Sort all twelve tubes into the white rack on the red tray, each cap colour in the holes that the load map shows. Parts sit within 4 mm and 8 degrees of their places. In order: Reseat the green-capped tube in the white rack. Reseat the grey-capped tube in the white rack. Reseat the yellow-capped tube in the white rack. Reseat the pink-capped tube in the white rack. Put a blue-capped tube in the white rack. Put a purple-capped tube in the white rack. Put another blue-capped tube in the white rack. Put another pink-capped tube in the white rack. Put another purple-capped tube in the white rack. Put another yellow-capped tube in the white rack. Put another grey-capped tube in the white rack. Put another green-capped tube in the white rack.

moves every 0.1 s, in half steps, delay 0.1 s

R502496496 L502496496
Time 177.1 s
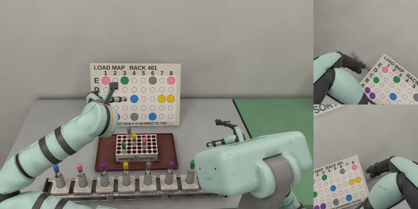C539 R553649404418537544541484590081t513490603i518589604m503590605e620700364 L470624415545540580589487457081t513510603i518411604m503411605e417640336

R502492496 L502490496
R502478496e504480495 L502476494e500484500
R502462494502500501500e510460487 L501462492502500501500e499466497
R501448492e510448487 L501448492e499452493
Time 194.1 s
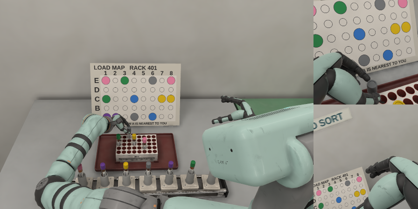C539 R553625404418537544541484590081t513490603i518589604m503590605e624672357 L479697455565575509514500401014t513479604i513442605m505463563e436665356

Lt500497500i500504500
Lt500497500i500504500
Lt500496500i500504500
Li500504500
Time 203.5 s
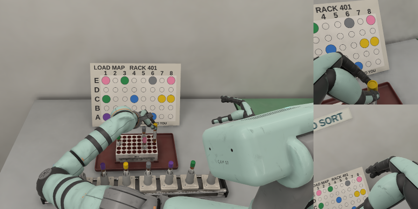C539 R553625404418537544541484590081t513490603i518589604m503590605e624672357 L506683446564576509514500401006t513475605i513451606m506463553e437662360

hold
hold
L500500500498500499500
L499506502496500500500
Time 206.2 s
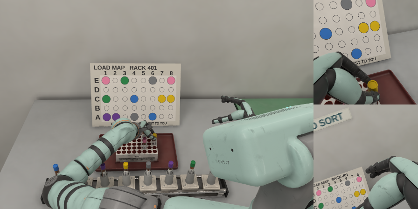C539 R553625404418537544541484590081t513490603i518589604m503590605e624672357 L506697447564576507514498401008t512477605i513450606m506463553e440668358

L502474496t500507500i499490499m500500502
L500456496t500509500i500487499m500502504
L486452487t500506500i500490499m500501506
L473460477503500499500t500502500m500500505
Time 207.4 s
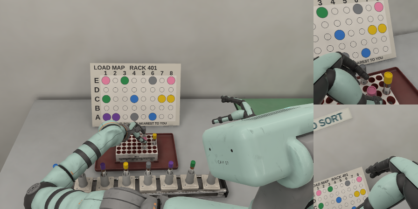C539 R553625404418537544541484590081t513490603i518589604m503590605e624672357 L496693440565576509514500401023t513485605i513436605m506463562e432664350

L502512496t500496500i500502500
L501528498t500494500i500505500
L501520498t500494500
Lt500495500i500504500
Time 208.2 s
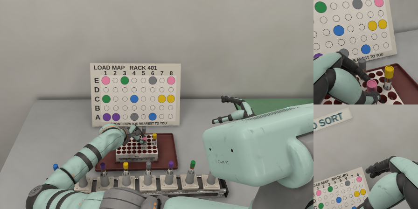C539 R553625404418537544541484590081t513490603i518589604m503590605e624672357 L496697440565576509514500401010t513476605i513443605m506463562e433666349

Lt500495500i500504500
Lt500495500i501504500
Lt500498499i500501500
Lt500494498i501505498m500500499
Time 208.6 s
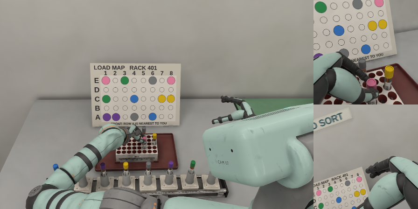C539 R553625404418537544541484590081t513490603i518589604m503590605e624672357 L496697440565576509514500401004t513472605i513447606m506463562e433666349

L501494498t500493497i501508497m500500497
L501476498
L503456497t501492498m500500497
L503440497m500500497
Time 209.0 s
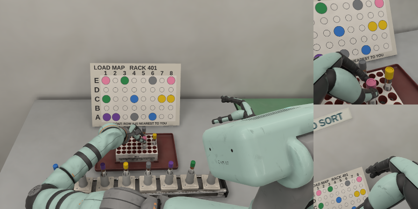C539 R553625404418537544541484590081t513490603i518589604m503590605e624672357 L496695440564576509515500401003t513471604i513448605m506463560e432665350

L501428498
L504414502502504501500
L507408505500506500500m500500497
L510418511500506500500
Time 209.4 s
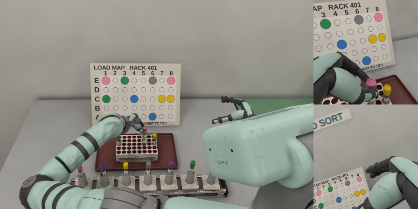C539 R553625404418537544541484590081t513490603i518589604m503590605e624672357 L496680441564576509514500401003t513471605i513448605m506463557e429657353

L514432519500506500500
L520452530500506500500
L525470537501506498500
L530490546501506498500
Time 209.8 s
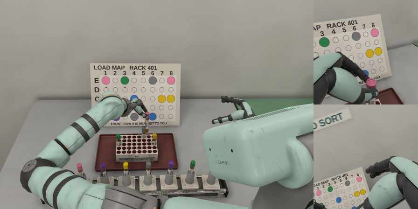C539 R553625404418537544541484590081t513490603i518589604m503590605e624672357 L499666445565576506509500400003t513471605i513447605m506463554e431650360

L530506548502506501500
L525528537502504501500
L516546524500502500500
L507558509500502500500
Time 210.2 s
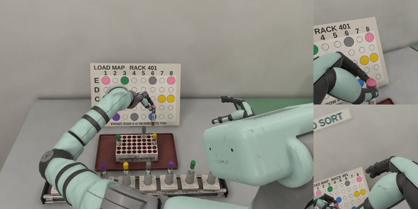C539 R553625404418537544541484590081t513490603i518589604m503590605e624672357 L505668455565576503504500400003t513471605i513447605m506463554e439652369

L503562499
L502552496
L502536496
L501518498
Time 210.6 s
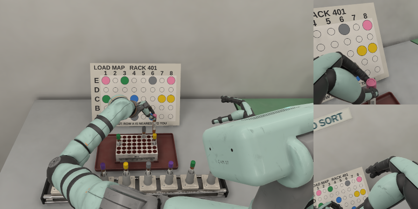C539 R553625404418537544541484590081t513490603i518589604m503590605e624672357 L505681457565576502503500400003t513471605i513447605m506463554e442659368

hold
hold
hold
L502500494
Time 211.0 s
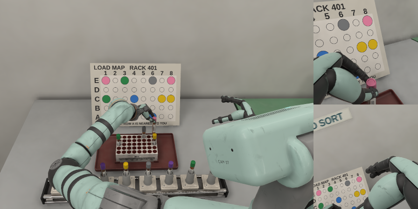C539 R553625404418537544541484590081t513490603i518589604m503590605e624672357 L505684457565576502503500400003t513471605i513447605m506463554e442660368

L503504493
L502510494
L502512496
L502506496
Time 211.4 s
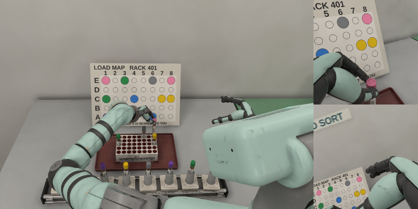C539 R553625404418537544541484590081t513490603i518589604m503590605e624672357 L505686456565576502504500400003t513471605i513447605m506463554e442661367

L501500498
hold
hold
L502510496
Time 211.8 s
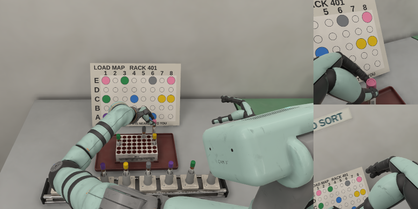C539 R553625404418537544541484590081t513490603i518589604m503590605e624672357 L505687456565576502504500400003t513471605i513447605m506463554e443662367

L502524496
L501528498
L503526499
L503522497
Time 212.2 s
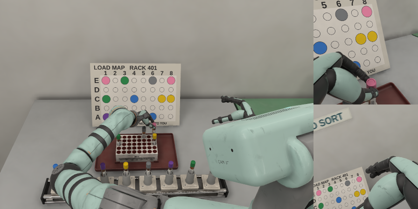C539 R553625404418537544541484590081t513490603i518589604m503590605e624672357 L505693456565576502503500400003t513471605i513447605m506463554e444664366

L502516496
L502508496
hold
hold
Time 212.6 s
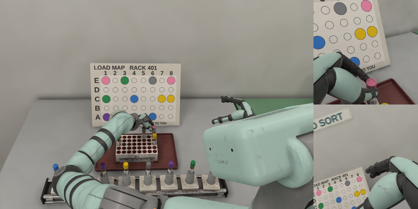C539 R553625404418537544541484590081t513490603i518589604m503590605e624672357 L505696456565576502503500400003t513471605i513447605m506463554e445666365

hold
L501498498t500496499i500503500
L501500498t499500500i500501500
L502500496t500501500i500499500
L502500496t500502500i500499500
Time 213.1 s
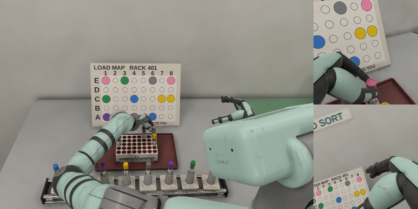C539 R553625404418537544541484590081t513490603i518589604m503590605e624672357 L505697456565576502504500400004t513472605i513446605m506463554e445666365

L503498499t500502500i500498500
L503492499t500503500i500497500
L502470496t500510500i500491500m500501502
L502448496t500511500i500491500m500500505
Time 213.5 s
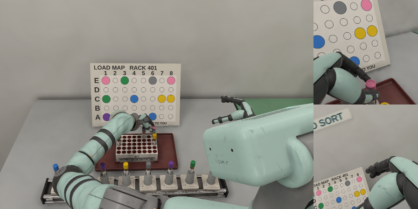C539 R553625404418537544541484590081t513490603i518589604m503590605e624672357 L506696456565576502504500400009t512475605i513444605m506463554e445666365

L508434492499502502500i500494500
L512428488m499500505
L518434479500502500500m499500504e493480506
L525444472500504500500
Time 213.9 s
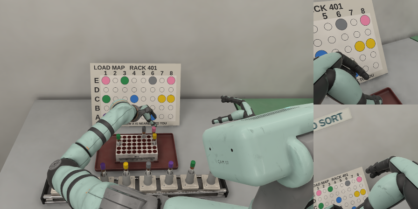C539 R553625404418537544541484590081t513490603i518589604m503590605e624672357 L507682455565576502503500400022t512484605i513436605m505463560e442660367

L535456465
L543468455500504500500
L552480446500504500500
L559490438500504500500
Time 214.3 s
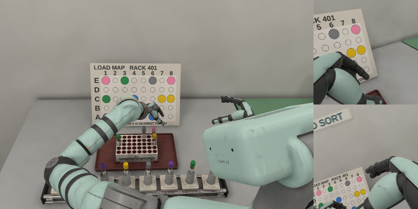C539 R553625404418537544541484590081t513490603i518589604m503590605e624672357 L515674446564577500501500400022t512485605i513436605m505463562e440658367

L567494431500506500500
L571496426500508500500
L573498423500506500500
L573496423499506502500
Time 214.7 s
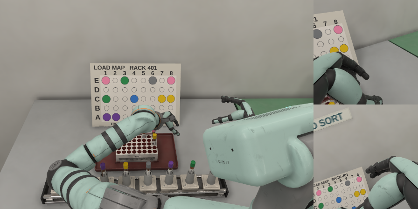C539 R553625404418537544541484590081t513490603i518589604m503590605e624672357 L529674431564577498497500400022t512485605i513436605m505463562e442660367

L574496425499506502500
L574498425500506500500
L572498424500506500500
L571500426500506500500
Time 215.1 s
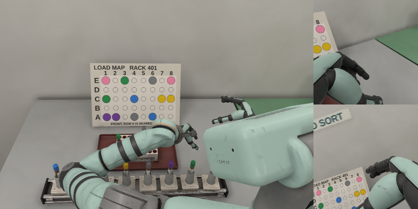C539 R553625404418537544541484590081t513490603i518589604m503590605e624672357 L545674415563577496493500400022t512485605i513436605m505463562e449666369

L567506431
L556512441499504502500
L536520461
L518522477
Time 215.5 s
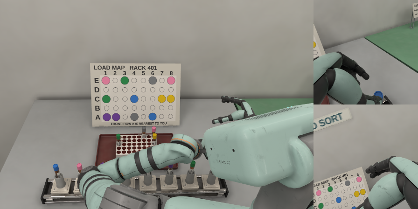C539 R554625404418537544541484590081t513490603i518589604m503590605e624672357 L558676402563578494490500400022t512485605i513436605m505463562e460672371

L507514490
hold
hold
hold
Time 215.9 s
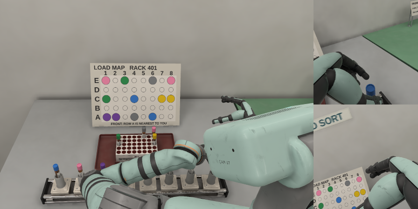C539 R553625404418537544541484590081t513490603i518589604m503590605e624672357 L560679400563578494490500400022t512485605i513436605m505463562e462675369

L501512503t500496500i500503500
L501526507t500494500i500505500
L500520504t500493500i500505500
Lt500494500i500505500
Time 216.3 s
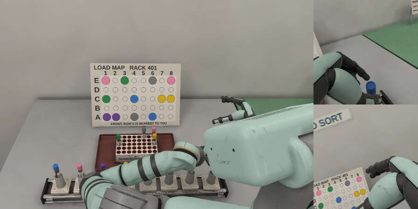C539 R554625404418537544541484590081t513490603i518589604m503590605e624672357 L560683401563578494490500401017t512481605i513439605m505463562e462676368

Lt500494500i500505500
Lt500495500i500505500
Lt500494500i500505500
Lt500494500i500505500
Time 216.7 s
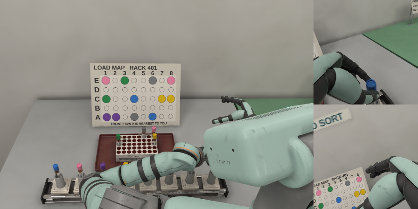C539 R553625404418537544541484590081t513490603i518589604m503590605e624672357 L560684401563578494490500401008t513474605i513445605m505463562e461677368

Lt500494500i500505500
Lt500497499i500503499
Lt501493497i501507497m500500498
Lt500492497i501508497m500500497
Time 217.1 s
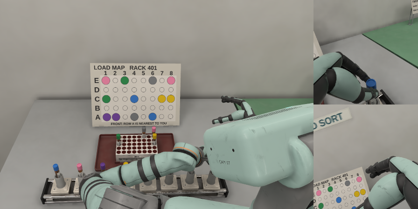C539 R553625404418537544541484590081t513490603i518589604m503590605e624672357 L560684401563578494490500401004t513472605i513447606m505463562e461677368

Lt500491497i501509498
Li501508498m500500497
L501484498
L501464498m500500497
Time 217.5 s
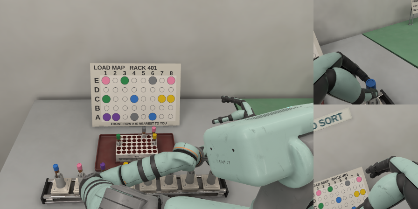C539 R553625404418537544541484590081t513490603i518589604m503590605e624672357 L560683401563578494490500400003t512471605i513448605m505463559e461677368

L499446497
L501434498
L495434502m500500498
L482446507
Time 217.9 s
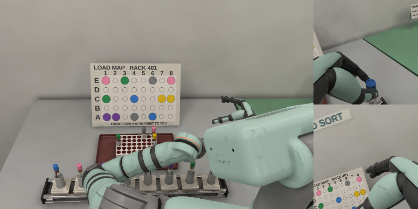C539 R553625404418537544541484590081t513490603i518589604m503590605e624672357 L560672401563578494490500401003t512471605i513448605m505463556e463672373

L462460518500502500500
L436474531m500499498
L419484541500504500500
L413492545
